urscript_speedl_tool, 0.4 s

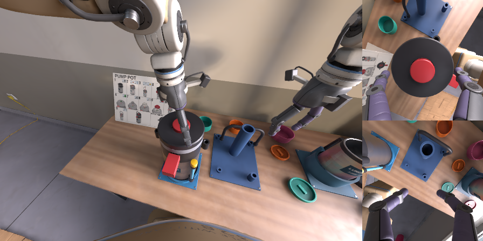R 292 264 215, 0 100 0, 97 0 24, 61, tips 0 -39 146, 0 38 146. L -1 275 249, 14 99 3, 26 0 -97, 126, tips 0 76 144, 0 -79 144. Base. Camera 593, 0 73 68, 100 0 0

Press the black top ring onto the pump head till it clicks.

speedl(in_tool([0.000, 0.000, 0.000, 0.00, 0.00, 0.00]), a=5) # right
rq_move(132) # right
set_thumb([0.000, 0.000, 0.000]) # right
set_index([0.000, 0.000, 0.000]) # right
speedl(in_tool([0.000, 0.001, -0.002, 0.00, 0.00, 0.00]), a=5) # left
rq_move(0) # left
set_thumb([0.000, 0.014, -0.009]) # left
set_index([0.000, 0.011, 0.004]) # left
set_base([0.000, 0.000, 0.000])
